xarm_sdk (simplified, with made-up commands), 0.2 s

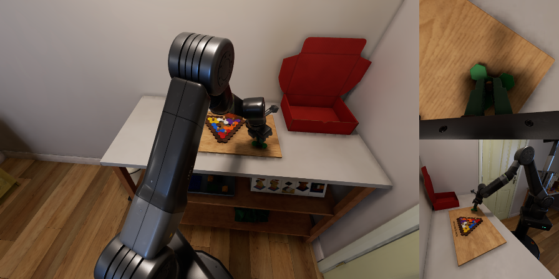R 191 -633 51, -5 -37 -93, -99 13 0, 11. Camera -109 -57 656, 53 -47 -71, -66 -75 0
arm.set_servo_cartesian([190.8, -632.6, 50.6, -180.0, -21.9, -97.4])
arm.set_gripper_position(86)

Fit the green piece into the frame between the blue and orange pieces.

arm.set_servo_cartesian([203.8, -630.6, 73.8, -180.0, -21.9, -93.1])
arm.set_gripper_position(0)
